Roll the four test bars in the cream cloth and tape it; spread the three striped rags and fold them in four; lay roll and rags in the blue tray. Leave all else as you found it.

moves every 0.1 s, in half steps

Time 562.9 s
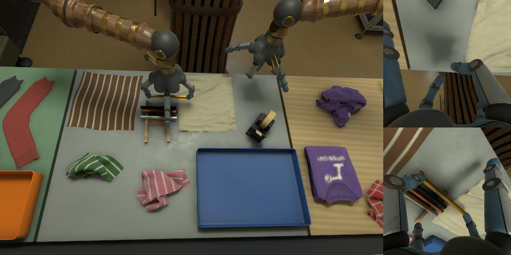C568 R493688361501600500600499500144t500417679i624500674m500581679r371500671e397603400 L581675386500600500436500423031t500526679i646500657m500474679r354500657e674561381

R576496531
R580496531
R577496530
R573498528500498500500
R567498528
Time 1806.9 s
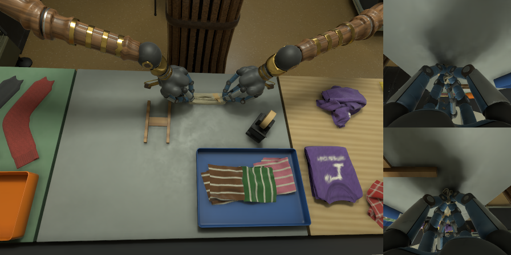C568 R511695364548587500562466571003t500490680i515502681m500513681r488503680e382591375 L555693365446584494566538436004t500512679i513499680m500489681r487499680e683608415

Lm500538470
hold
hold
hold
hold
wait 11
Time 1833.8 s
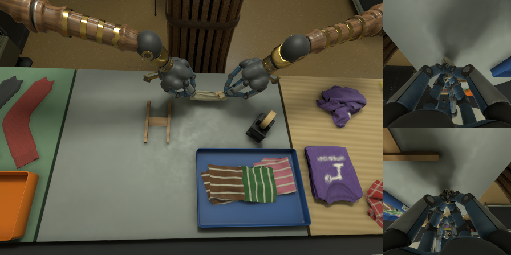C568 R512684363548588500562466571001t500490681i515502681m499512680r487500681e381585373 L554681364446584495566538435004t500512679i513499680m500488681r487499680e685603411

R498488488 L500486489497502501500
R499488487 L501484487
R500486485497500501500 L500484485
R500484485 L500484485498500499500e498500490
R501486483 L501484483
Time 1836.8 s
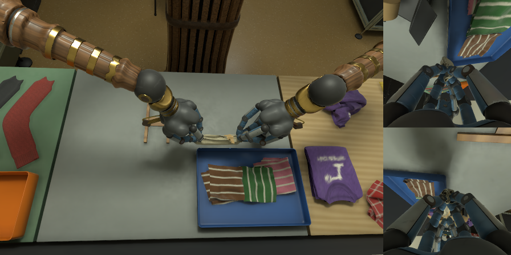C568 R517672311548587486562478575001t500490681i515502681m499512680r487501681e395567352 L559667311446583485562527426004t500512679i513499680m500489681r487499680e679591384

R514498460 L517498459494502500500
R517498459496500500500 L519496458
R521498459496500500500e532498474 L521496459496500500500
R523498460496500498500e532500476 L523498460496500500500
R523496460494500498500e533504477 L526500459496500500500
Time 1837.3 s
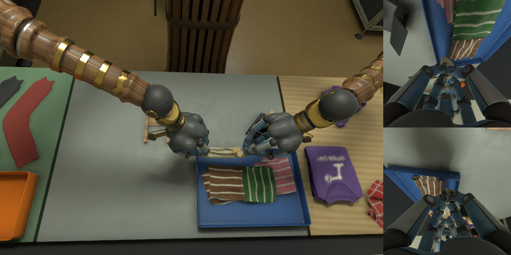C568 R523673298548586483562480576001t500490681i515502681m499512680r487501681e402567346 L565668298446582482561524424004t500512679i513499680m500489681r487499680e678590381

R525496461496502500500 L528498460496500500500
R526498459496502500500 L528496460494500500500
R528500460496500500500 L529498460
R527498461494500500500 L529500462496500498500
R528498464 L529500462496500498500
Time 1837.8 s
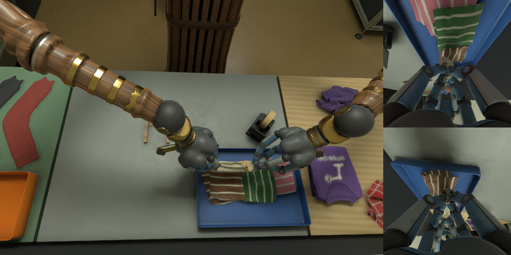C568 R530673287548586480562483576001t500490681i515502681m499512680r487501681e411569341 L572668287446582480560522423004t500512679i513499680m500489681r487499680e677590379

R525498465496502500500 L526498463496500500500e491500485
R525498465496500500500 L525498465494500500500
R523498466494500500500 L525498467
R522498468e535506484 L524500469496502500500
R519498471496500500500e535504484 L521500470496502500500
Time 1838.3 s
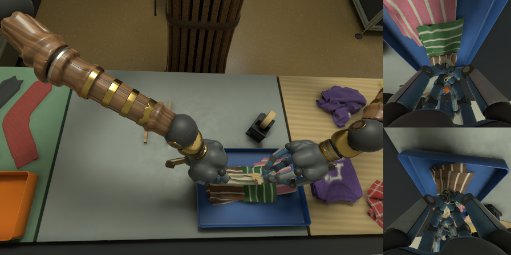C568 R538674275548585477562486577001t500490680i515502681m499512680r487501681e420571336 L580669276445581478559519422004t500512679i513499680m500489681r487499680e675591377

R516498472496500500500e532504485 L519500471496500498500
R515500474496502498500 L515498474496500498500
R514500476496502498500 L514498476
R513500475496500500500 L514500476496498500500
R513500475 L513502475
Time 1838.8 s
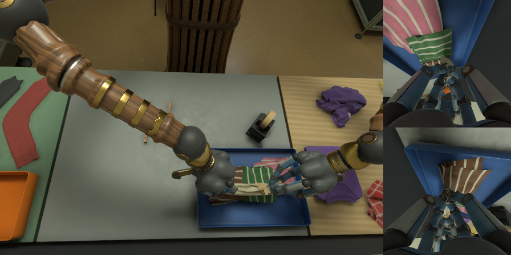C568 R543675267548584475562488577001t500490680i515502681m499512680r487501681e426572333 L585670268445580476559517421004t500512679i513499680m500489681r487499680e673592375

R513502475 L515502474496500498500e484502480
R513502475496500498500 L513502473496500498500e483500478
R512502477 L513500475e482504480
R511502479496502500500 L511502479e484506482
R510500480 L512502481496500498500e483508484
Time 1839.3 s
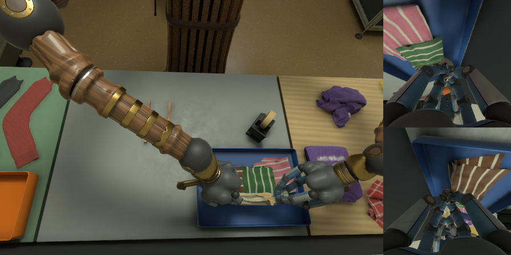C568 R547676260548584473562489577001t500490680i515502681m499512680r487501681e433574332 L589672260446580475559515421004t500512679i513499680m500489681r487499680e670593372

R508502480 L510502480496500500500e483508484
R510502482496500498500 L510502482
R508506486 L509504484496498498500
R505504487496500500500 L508504486
R504502491 L505504489
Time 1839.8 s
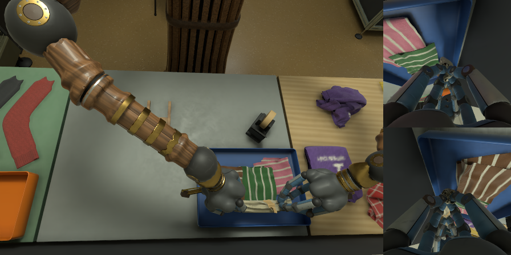C568 R549678255548583472562490577001t500490680i515502681m499512680r487501681e438577331 L592674255446580473560513421004t500512679i513499680m500489681r487499680e667594370

R503502493 L503502493497500501500
R502502494 L502502494496500500500
R501502498496502498500 L501502498
R498504499 L500504500
R497506501 L500506500
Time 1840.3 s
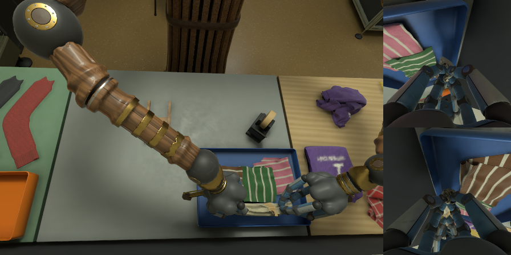C568 R551680252548582470563492577001t500490680i515502681m499512680r487501681e440578331 L593676253446579471560512421004t500512679i513499680m500489681r487499680e666596369

R500506500 L500506500
R500506500 L500506500
R499506502 L500504500
R499506502e517508496 L500504500
R499506502 L500504500
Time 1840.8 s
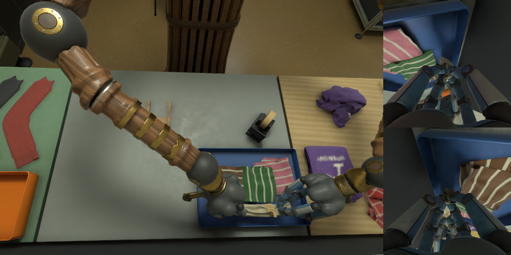C568 R551683252548582470563492577001t500490680i515502681m499512680r487501681e441580331 L593679252446579471560512421004t500512679i513499680m500489681r487499680e665598369

R499504502497500501500 L499506502
R499504502 L499504502498500499500
R499504502 L499504502
R497502503 L499502502
R497500503 L499500502
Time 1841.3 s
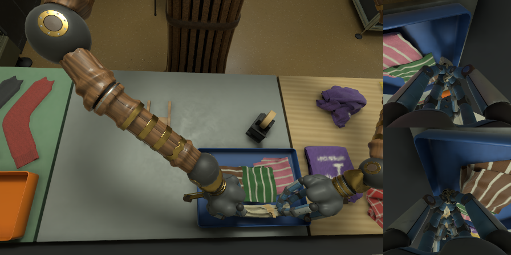C568 R551685251548582469563493578001t500490680i515502681m499512680r487501681e442581331 L594682251446579471560511420004t500512679i513499680m500489681r487499680e664599369

R497500503 L498500504
hold
hold
hold
hold
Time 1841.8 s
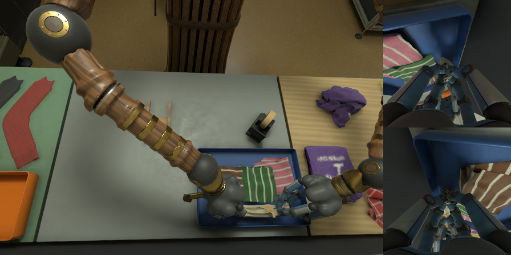C568 R551686251548582469563493577001t500490680i515502681m499512680r487501681e443582331 L594682252446579471560511421004t500512679i513499680m500489681r487499680e663599369

hold
R496494505 L498492504
hold
hold
hold
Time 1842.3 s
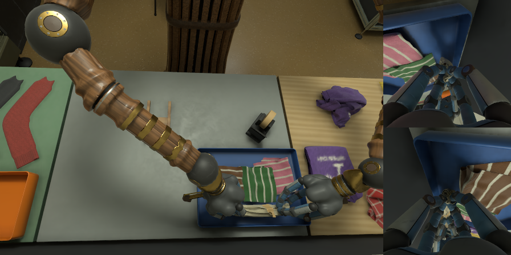C568 R551686251548582469563493577001t500490680i515502681m499512680r487501681e442582331 L594682252446579471560511421004t500512679i513499680m500489681r487499680e664599369

hold
R498496504
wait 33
R498498504 L497496503e492498488
L497498503e491498490
R498500504 L499500502e490502492
R497500503 L499502502e489506491
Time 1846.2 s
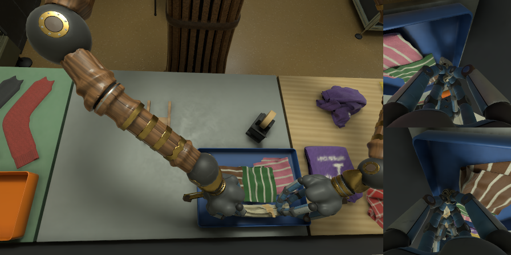C568 R551686251548582469563493577001t500490680i515502681m499512680r487501681e443582331 L593682252446579471560511421004t500512679i513499680m500489681r486499681e664599369

R498502504 L499502502e489506491
R497500501 L499502502e489506491
R498500504 L499502502e489506491
R498500504 L498502504e490508494
R498502504 L498502504e490508494
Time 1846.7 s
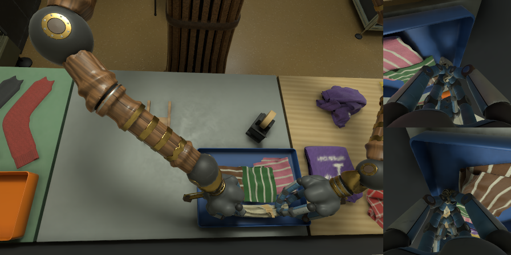C568 R551688251548582469563493577001t500490680i515502681m499512680r487501681e443583331 L593684251446579471560512420004t500512679i513499680m500489681r486499681e663600368

R497502503 L499502502e489506491
R498502504 L499502502e489504491
R498502504 L499502502e489506491
R498500504 L499502502e489506491
R499500502 L498504504e489506491
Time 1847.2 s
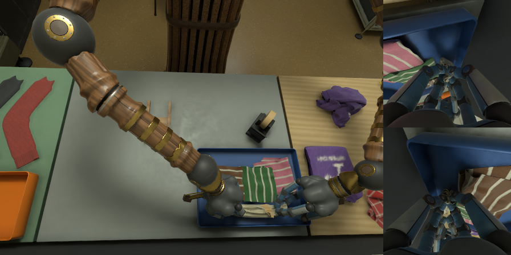C568 R551689251548582469563493577001t500490680i515502681m499512680r487501681e444584331 L594686251446579471559512420003t500512679i513499680m500489681r486499681e662601368

R499500502 L500504504e490508494
R498502504 L501504503e489508491
R497502503 L501504503e489506491
R497502503 L498504504e489506491
R498502504 L498504504e489506491
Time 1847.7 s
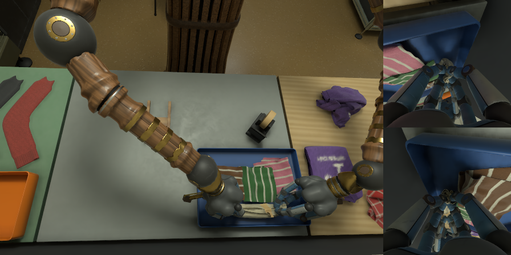C568 R551690251548582469563493578001t500491680i514502681m499512680r487501681e444584331 L594688252446579471559511420003t500512679i513499680m500489681r486499681e661602368

R498504504 L499504502e489506491
L499504502e489506491
R498502504 L499504502e490506494
R497502503 L501502503e490506494
L500502504e490504492
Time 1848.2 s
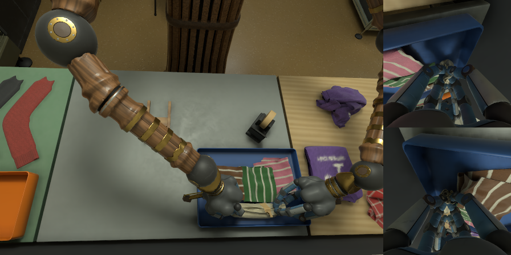C568 R551691251548582469563493578001t500491680i514502681m499512680r487501681e444585331 L594690252446579471559511420003t500512679i513499680m500489681r486499681e661603368

R498502504 Le492504492
Ri461498472m501464473r539499471 L499500502
Rt500526483i463498474m501466475r537499473
Rt500522486i468498479m501471480r532499478
hold
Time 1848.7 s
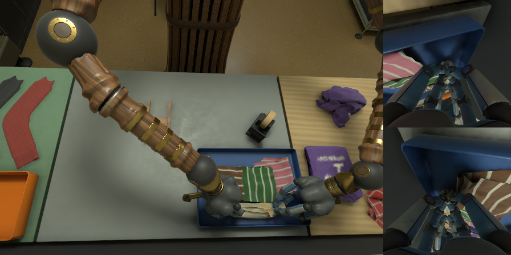C568 R551692251548582469563493578002t500490680i515502681m499512680r487501681e444585331 L594691252446579471560511420003t500512679i513499680m500489681r486499681e660603369

Ri467498478m501470479r533499477
Ri469498480m501471481r532499479
Ri468498479m501471480
Ri467498478m501470479r533499477
Rt500524485i466497477m501469478r535499476
Rt500524484i465497476m501468477r536499475
Rt500525483i464497475m501467476r536499474
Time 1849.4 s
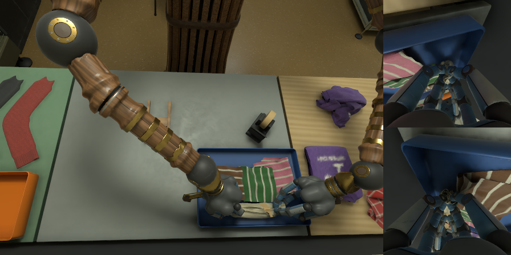C568 R551692251548582469563493578002t500490680i515502681m499512680r486501681e444585331 L594690252446579471560511420003t500512679i513499680m500489681r486499681e661603369

Rt500521486i469498479m501471480r532499478 L499498502t500480487i468501477m500533475r535501476
Rt500507493i485497489m501487490r515499489 Lt500493493i485501488m500515487r517500487
R497498501t500490500i502497496m501505497r497499496 Lt500506499i503501497m500496496r498501496
Rt500487500i507498498m501510499r492500498 Lt500510501i508501499m500491498r492501498
Rt500488499i507498499m501511500r491500498 Lt500511502i509501500m500489500r491501499
Rt500494499m501509501r493500500
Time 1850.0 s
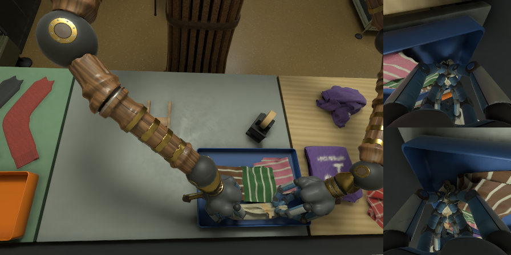C568 R551692251548582469563493577021t500478679i520500678m500519678r480500678e444586331 L595691252446579471560511420020t500521679i519500678m500481678r480500678e661603369

Rt500499500i502500501m501503501r497500501 Lt500501500i503500501m500497501r497500501
Rt500501500i499500500m500499500r500500501 Lr500500501
Rt500507497i491501496m500491496r508500496 Lt500495498i495500498m500506497r505500498
R498498504t500512494i484500491m500483491r516500491 Lt500491495i487500493m500513493r513500493
R498496504i485500492m500485492r515500492 Lt500489495i484500492m500516492r515500492
